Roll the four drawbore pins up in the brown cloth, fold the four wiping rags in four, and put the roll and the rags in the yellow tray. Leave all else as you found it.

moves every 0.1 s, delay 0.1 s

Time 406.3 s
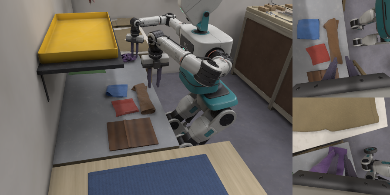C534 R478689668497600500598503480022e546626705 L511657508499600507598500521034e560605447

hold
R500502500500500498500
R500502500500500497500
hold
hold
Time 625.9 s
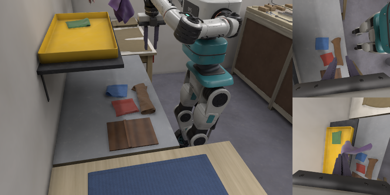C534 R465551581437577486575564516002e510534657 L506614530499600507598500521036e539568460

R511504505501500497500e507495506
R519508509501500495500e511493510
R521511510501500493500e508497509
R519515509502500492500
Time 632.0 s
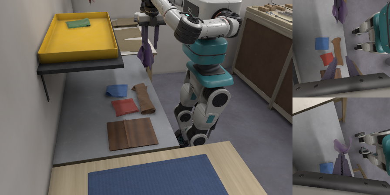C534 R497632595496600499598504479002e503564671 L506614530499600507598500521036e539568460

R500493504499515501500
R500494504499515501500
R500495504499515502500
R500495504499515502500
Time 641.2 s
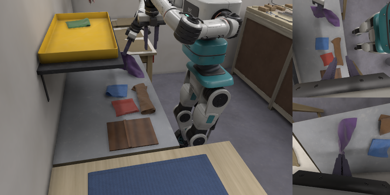C534 R464655605460592504489499401002e504576675 L506614530499600507598500521036e539568460

R505503511497512497500e504498506
R505503511497512497500
R505504512496512498500
R505505513495511498500
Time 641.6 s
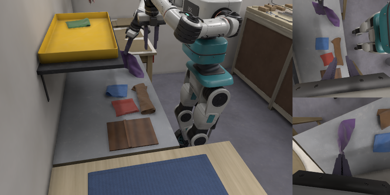C534 R466656610465594506471495404002e506576677 L506614530499600507598500521036e539567460

R505507514493508498500
R506511514491505499500
R506515515490504500500
R506518516490504500500
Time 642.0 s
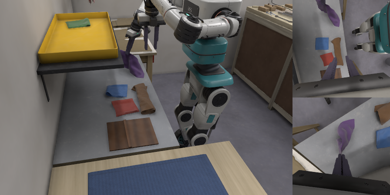C534 R469660616468595501459487410002e513578685 L506614530499600507598500521036e539567460

R507518516491503500500
R507517515491502500500
R507516515491502500500
R506516515492502501500
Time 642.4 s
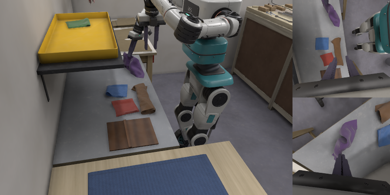C534 R471667622468594490455475414002e525581695 L506614530499600507598500521036e539567460

R506516514493502501500
R507517514493501501500
R507517514493501501500
R506517513494501501500
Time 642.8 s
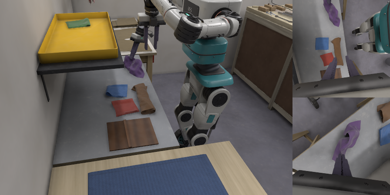C534 R474674628467592480453465419002e535582700 L506614530499600507598500521036e539567460

R506518513494501501500
R506518512494501502500
R504514510495501502500
R503509507497501501500
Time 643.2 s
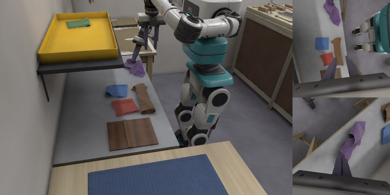C534 R477683635464589471452455424002e541582703 L506614530499600507598500521036e539567460

R501505504
hold
hold
hold
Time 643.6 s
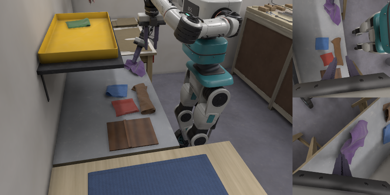C534 R478685637463587468452453426002e543582703 L506614530499600507598500521036e539567460

hold
R500500498500500500510
R499500498500500500511 L500501501
R499499498 L499503503
R499498498500500500518 L499505506
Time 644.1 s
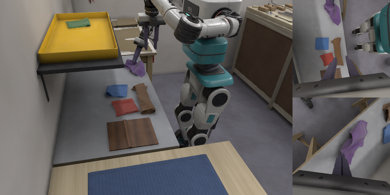C534 R478685636463587469452453426006e542582703 L506615530499600507598500521036e538567460

R499498498 L498507508
R499497500 L498509509
R501491503502499498500 L497514513500503500500
R502485506504498497503 L496520519500507500500
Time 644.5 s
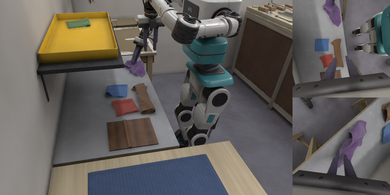C534 R477684636464588469452454425020e542582703 L505618534499600506598500521036e536569462

R503480507504497497500 L495527525500508500500
R504479507504496497500 L494530527499508501500
R503482506505494498500 L494529526500508501500
R501487502505491498500 L495526523500508500500
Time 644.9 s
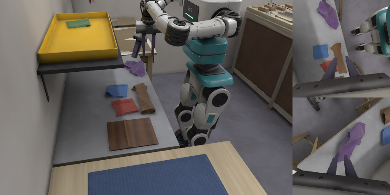C534 R479675639469591473454461420023e546580705 L503630545500600505600500508036e530574470

R499491500505487499500 L495523520500507500500
R497494499505484499503 L495521519500507501500
R496495498505484499500 L495521518500507501500
R494495497505484500504 L495521517499507501500
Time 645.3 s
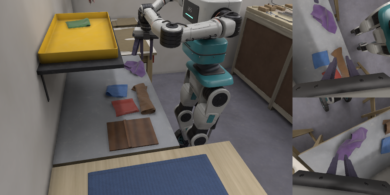C534 R478671639476594474471468410024e545580704 L501640553500600505600500497036e525579478

R493495497505483500500 L495520516499507501500
R493496497505483499500 L496518516500506500500
R493497496505484499500 L496518515500506500500
R492497496505484500500 L495517515500507501500
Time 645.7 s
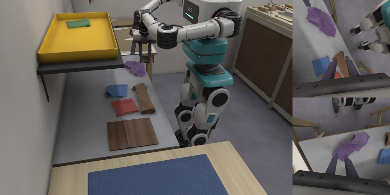C534 R475670638483596476495475403027e540580702 L499649561501600504599500487036e522583486

R492498497505484500503 L495517515500507501500
R493499497504484499500 L496516515500507501500
R493499496505483499500e483497492 L497515515500507501500e498504509
R494500496505483500500 L496514515501506501500e497505514
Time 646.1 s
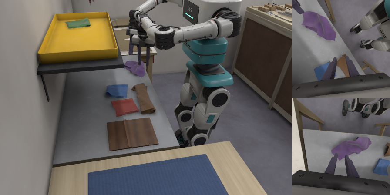C534 R472669636489597480519482404030e533581699 L497656567500600503597501476036e521587493

R495501496505484500500 L496513515501506501500
R496502495505484499503 L497514515501507501500
R496502494505484499500 L497514514502507501500
R495503493505484500500 L497513514502507501500
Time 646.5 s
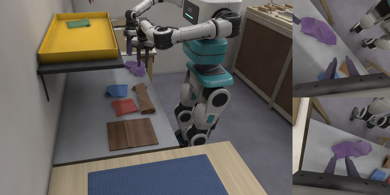C534 R470669634495599485543489410033e525580695 L495662574500600504594502467036e519590499

R495504493505483500500 L497512514502507501500
R496505493505483500503 L497512514502507501500
R496506492505484500500 L497511514502506501500
R497507490505484499500 L497510513502506502500
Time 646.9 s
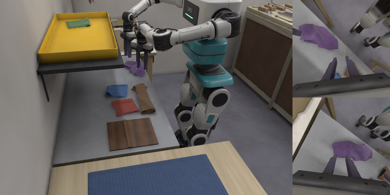C534 R468671631498600492564495424036e518581690 L494668580499600507590504457036e519593504

R497507490505484499500 L497510513502507502500
R496507491504484500500 L497510512501507501500
R497507493503487500500e489499489 L498507510501505501500
R499505495503492500500 L499504507501503501500
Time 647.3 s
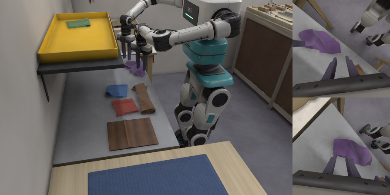C534 R466674627500600498579499439036e512582684 L493672585499600509586506449036e520596508

R499501497502496500500 L499502503
R499500499
hold
hold
R500501498 L499501503502500498500
